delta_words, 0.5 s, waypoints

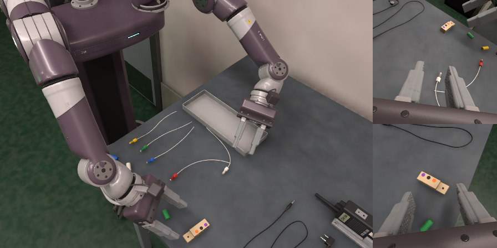R -18 657 271, 69 71 -17, -24 0 -97, 66. L 159 631 459, -37 55 -75, -92 -12 37, 36. Camera 720, 1 76 65, 100 -1 0

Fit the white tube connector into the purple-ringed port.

R right 0 tipaway 0 L left 9 down 24 away 20 tipaway 1 cw 15 tipright 9
